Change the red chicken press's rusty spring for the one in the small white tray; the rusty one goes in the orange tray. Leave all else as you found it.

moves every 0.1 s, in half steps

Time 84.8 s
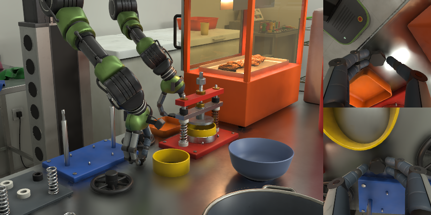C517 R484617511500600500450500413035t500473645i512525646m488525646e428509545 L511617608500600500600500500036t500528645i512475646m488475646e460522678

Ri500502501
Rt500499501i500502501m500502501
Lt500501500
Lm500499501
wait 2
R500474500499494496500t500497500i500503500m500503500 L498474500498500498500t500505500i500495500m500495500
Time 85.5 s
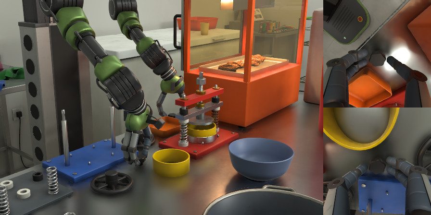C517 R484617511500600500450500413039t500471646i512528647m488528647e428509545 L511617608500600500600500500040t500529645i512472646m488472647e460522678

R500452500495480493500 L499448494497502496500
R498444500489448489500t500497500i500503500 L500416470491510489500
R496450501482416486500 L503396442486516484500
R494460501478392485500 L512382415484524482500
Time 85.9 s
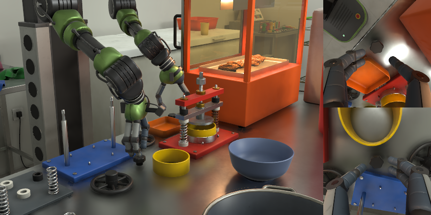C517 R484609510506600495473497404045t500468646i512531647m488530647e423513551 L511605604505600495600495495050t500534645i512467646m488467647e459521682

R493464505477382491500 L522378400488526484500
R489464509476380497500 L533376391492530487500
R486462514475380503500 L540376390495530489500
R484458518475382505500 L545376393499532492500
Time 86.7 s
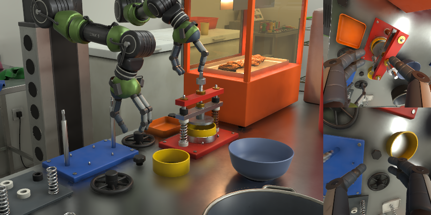C517 R480595515520597487590476464046t500468646i512531647m488530647e416519565 L525563567512598488589484458050t500534645i512467646m488467647e468523660

R479440526478382517500 L544430403519546510500
R479434526477382519500 L529472427520540515500
R478430528479380520500 L514504453520530517500
R479422526483380522500 L502518480513518512500
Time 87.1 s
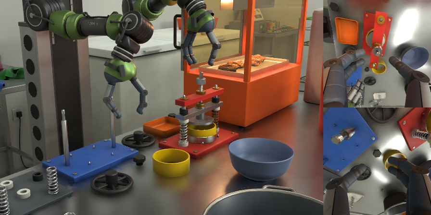C517 R477584519519598489593486535046t500468646i512531647m488530647e407522574 L531556553503600497577496437050t500534645i512467646m488467647e478519641

R479416526487380523500
R483408522491382525500
R486404518497384526500 L498500502500500500500
R491408511503398527500
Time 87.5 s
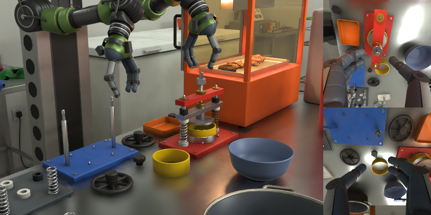C517 R473568523511599494548500588046t500468646i512531647m488530647e398523579 L531557552500600500575500434050t500534645i512467646m488467647e479519639

R493420507509416525500
R498448504508448517500
R500474502
hold
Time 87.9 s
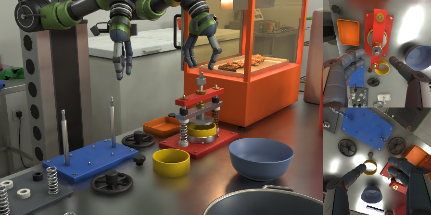C517 R473558523501600500511500599046t500468646i512531647m488530647e399523578 L531558551500600500575500434050t500534645i512467646m488467647e479519639

hold
R496498503
L498502504
L498518502
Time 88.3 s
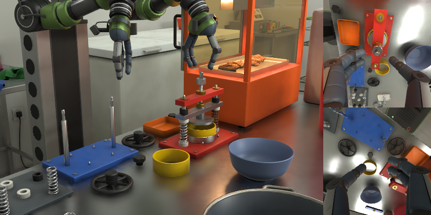C517 R472558524501600500511500599046t500468646i512531647m488530647e399523578 L531557552500600500575500434050t500534645i512467646m488467647e479519639

L500540502
L500562502
L500576504
L498582504
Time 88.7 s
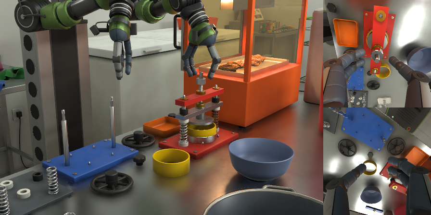C517 R472558524501600500511500599046t500468646i512531647m488530647e399523578 L531567552500600500575500434050t500534645i512467646m488467647e479519640

L498582504
L498574504
L498560504
L500536502
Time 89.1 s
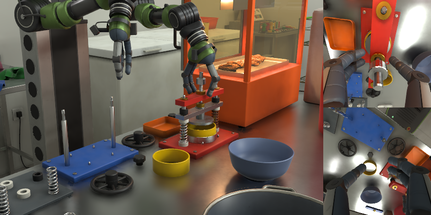C517 R472558524501600500511500599046t500468646i512531647m488530647e399523578 L531580552500600500575500434050t500534645i512467646m488467647e478519640

L500516502
hold
Lt500496500i500504500m500504500
Lt500495500i500505500m500505500
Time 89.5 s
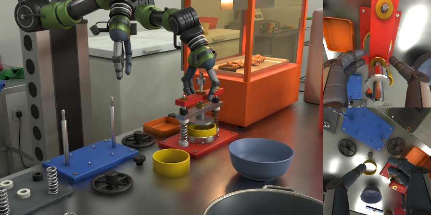C517 R472558524501600500511500599046t500468646i512531647m488530647e399523578 L531582552500600500575500434049t500533645i512468646m488467647e478519640

Lt500495500m500505500
Lt500495500i500505500m500505500
Lt500495500i500505500m500505500
Lt500495500i500505500m500505500
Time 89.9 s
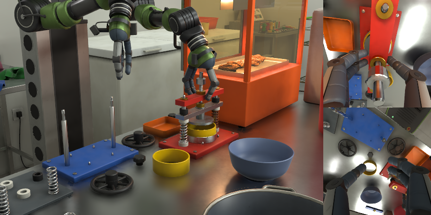C517 R472558524501600500511500599046t500468646i512531647m488530647e399523578 L531582552500600500575500434037t500527646i512474646m488474647e478519640

Lt500501500i500505500m500505500
Lt500501500i500505500m500505500
Lt500492498i500504499m500505499
Lt500476491i500514495m500515494
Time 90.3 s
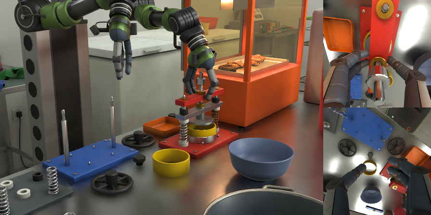C517 R472558524501600500511500599046t500468646i512531647m488530647e399523578 L531582552500600500575500434033t500527646i512477647m488477647e478519641

Lt500464483i500524490m500524490
Lt500463481i500527489m500528488
Li500528488
hold
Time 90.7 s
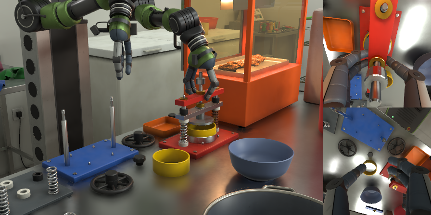C517 R472558524501600500511500599046t500468646i512531647m488530647e399523578 L531582552500600500575500434029t500524644i512478646m488477646e478519640

Lm500529488
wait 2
L498490502
L498484504
L498474504
L498468504
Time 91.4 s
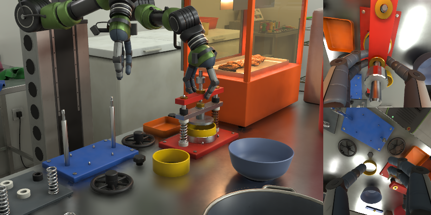C517 R473558523501600500511500599046t500468646i512531647m488530647e399523578 L531582552500600500575500434029t500524644i512478646m488478646e478519641

L498466502
L498464502
L498464502
L496462503500498500500
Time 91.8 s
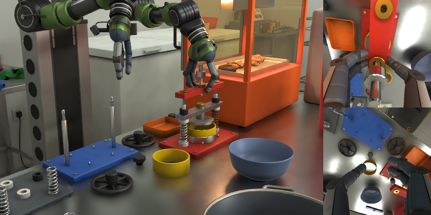C517 R472558524501600500511500599046t500468646i512531647m488530647e399523578 L531576552500600500575500434029t500524644i512478646m488477646e478519641

L493458509500492500500
L486454516500486500500
L469452539500476500500
R503500504500498500500 L452458561500468500500t500466483m500529487
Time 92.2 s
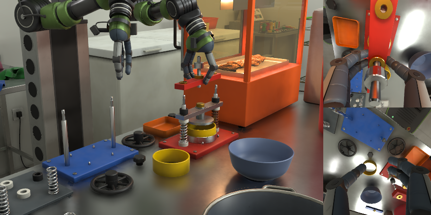C517 R472558524501600500511500599046t500468646i512531647m488530647e399523578 L529569555500600500580500440029t500524644i512478646m488477647e477520643

R524504515500492500500 L440468581500464500500
R555510531500484500500 L437478589500466500500
R595514548498470500500 L436484593500466500500
R625514562498456500500 L438488593500468500500
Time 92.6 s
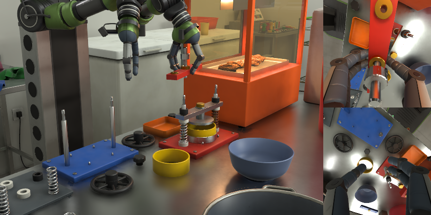C517 R478559526500600500505500600046t500468646i512531647m488530647e403522577 L520565567500600500589500455029t500524644i512478646m488477646e470523656

R645512570500446500500 L440492595502468500500
R650512575500438500500 L440494595502470500500
R650514575500434500500 L440494595502470500500
R648520575500428498500 L442496598500470500500
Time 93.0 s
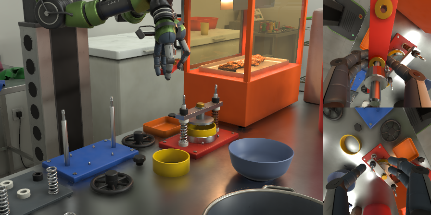C517 R503562538499600500473500596046t500468646i512531647m488530647e417520576 L510565583500600500596500473029t500524644i512478646m488477646e464523671

R639536569502426498500 L444496598500472500500
R623554561502428498500 L445498600500472500500
R587566545500440498500 L447498600502472500500
R551568526500456498500 L451500601502470500500
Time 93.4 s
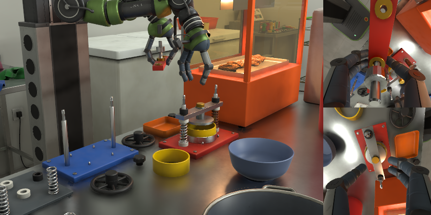C517 R526569550499600500436499577046t500468646i512531647m488530647e431515576 L500565600501600499600499490029t500524644i512478646m488477646e461520687

R521548511500476496500 L457504602502470500500
R506524503 L461506604502470500500
L469508605500470500500
L479510608500468500500
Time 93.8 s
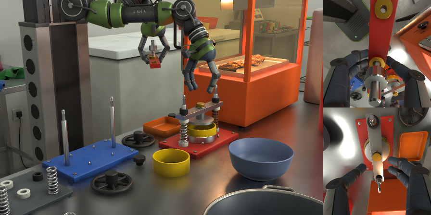C517 R531577552500600500425500566046t500468646i512531647m488530647e433514576 L492566620501600500599499511029t500524644i512478646m488477646e460514703

L491514608500468500500
R496498500500500500500 L501516605502470500500
L503514589502476500500t500466484i500529487
L502508569502482500500
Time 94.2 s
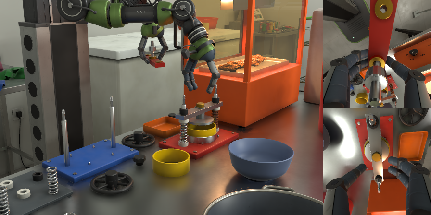C517 R531577552500600500425500566046t500468646i512531647m488530647e432514576 L492569638500600500596500528029t500524644i512478646m488477646e453506716

L497502542
hold
hold
hold
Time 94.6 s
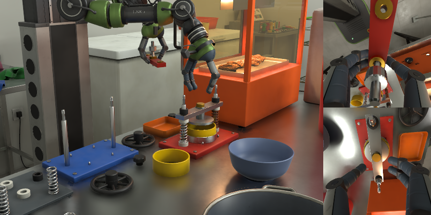C517 R531577552500600500425500566046t500468646i512531647m488530647e433514576 L492570644500600501595500532029t500524644i512478646m488477646e449503719

hold
R498498500
hold
hold
hold
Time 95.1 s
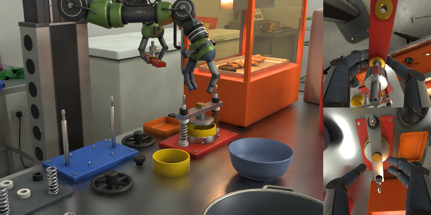C517 R531577552500600500425500566046t500468646i512531647m488530647e433514576 L492570644500600501595500532029t500524644i512478646m488477646e449503719

R496520500 L498496498
R496540500
R496560500
R498566500 L496494500
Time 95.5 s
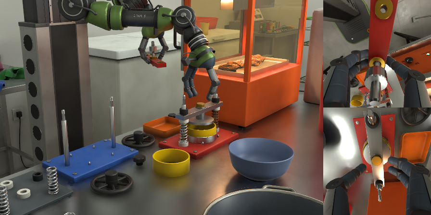C517 R531582552500600500425500566046t500468646i512531647m488530647e433514576 L492570643500600501595500532029t500524644i512478646m488477646e449503719

R496566500
R496558500 L496494500498500500500
R496538500
hold
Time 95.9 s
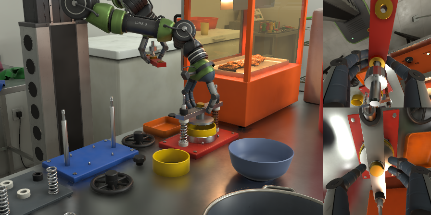C517 R531593552500600500425500566046t500468646i512531647m488530647e436513575 L492570643500600500595500532029t500524644i512478646m488477646e449503719

hold
Rt500504500i500496500m500495500
Rt500505500i500495500
Rt500505500i500495500m500494500
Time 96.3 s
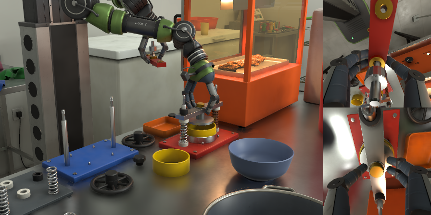C517 R531593552500600500425500566040t500471646i512528647m488527647e436513575 L492570643500600500595500532029t500524644i512478646m488477646e449503719

Rt500505500i500495500m500494500
Rt500505500i500495500m500494500
Rt500505500i500495500m500494500
Rt500500499i500495500m500499500
Rt500506498i500496499m500495498
Rt500517494i500489496m500487495
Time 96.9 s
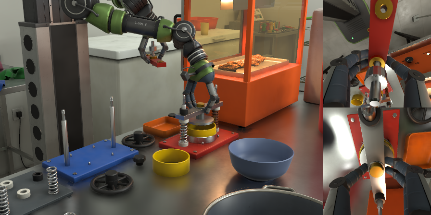C517 R531593552500600500425500566031t500474646i512523647m488523647e436513575 L492570643500600500595500532029t500524644i512478646m488477646e449503719

R498498500t500526489i500482493m500480492
Rt500527488i500481492m500479492
Rt500526489i500481493
L496496501
Lt500467485i500529486m500530486
hold
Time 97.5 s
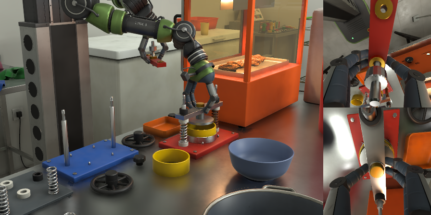C517 R531594552500600500425500566028t500477644i512522646m488522646e436513575 L492570643500600500595500532029t500524644i512478646m488477646e449503719

hold
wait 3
R498494500
hold
hold
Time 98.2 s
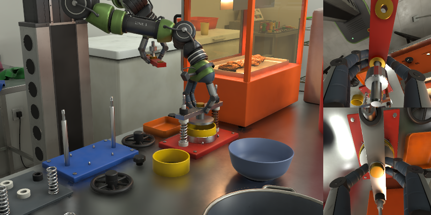C517 R531593552500600500425500566028t500477644i512522646m488522646e436513575 L492570644500600500595500532029t500524644i512478646m488478646e449503719

R496484500
R496472500
R498462500
R498456500
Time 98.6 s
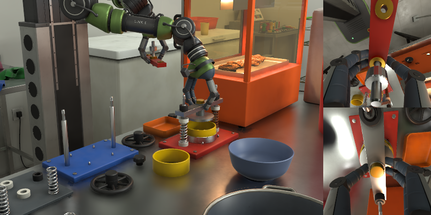C517 R531590552500600500425500566028t500477644i512522646m488522647e435513575 L492570644500600500595500532029t500524644i512478646m488478646e449503719

R498450500
R498450500
R498450500
R496450500
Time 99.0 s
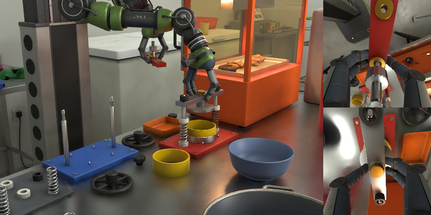C517 R531582552500600500425500566028t500477644i512522646m488522647e433514575 L492570644500600500595500532029t500524644i512478646m488478646e449503719

R496442500
R496434500
R489426495500502500500
R476420485500506500500
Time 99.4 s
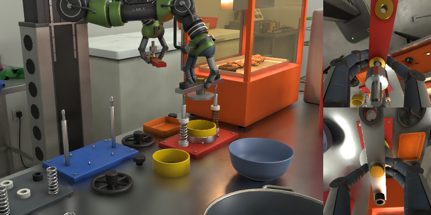C517 R530572551500600500425500567028t500477644i512522646m488522647e432515576 L492570644500600500595500532029t500524644i512478646m488478646e449503719

R451416470500512500500
R429416457500518500500t500525490i500480492
R408424448500520500500
R396434445500520500500
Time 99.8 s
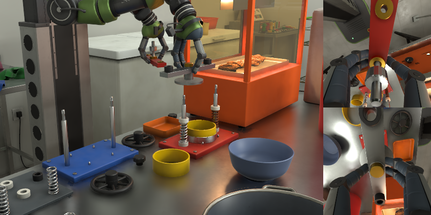C517 R519558544500600500433500574028t500477645i512522646m488522647e425517575 L492570644500600500595500532029t500524644i512478646m488478646e449503719

R386448444500520500500
R382460443500520500500
R378472445500520502500
R378482447500522502500
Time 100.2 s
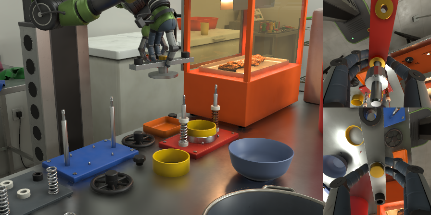C517 R501553535501600500441500580028t500477645i512522646m488522647e411521575 L492570643500600500595500532029t500524644i512478646m488478646e449503719

R375492448500522502500
R375502448500522500500
R375514450500522500500
R379526455500522500500
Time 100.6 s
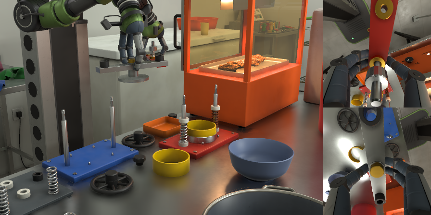C517 R478554525501600501453500588028t500477645i512522646m488522647e398523579 L492570643500600500595500532029t500524644i512478646m488478646e449503719

R382538457500522502500
R386550460498522502500
R393564465498522502500
R403578470498522500500
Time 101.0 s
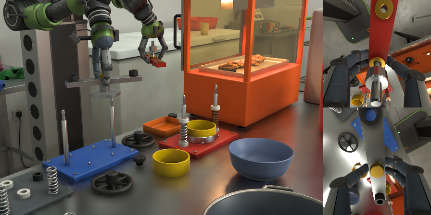C517 R458564518500600500465500594028t500477644i512522646m488522647e387523586 L492570643500600500595500532029t500524644i512478646m488478646e448503719

R416592476500522500500
R432604482500520500500
R453614488500518502500
R474622497498518502500
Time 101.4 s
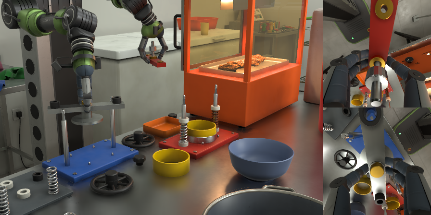C517 R447583515500600501477499597028t500477644i512522646m488522647e382522592 L492570643500600500595500532029t500524644i512478646m488478646e449503719

R496618501498516500500
R509610507498512500500
R513588508498508500500
R509568507
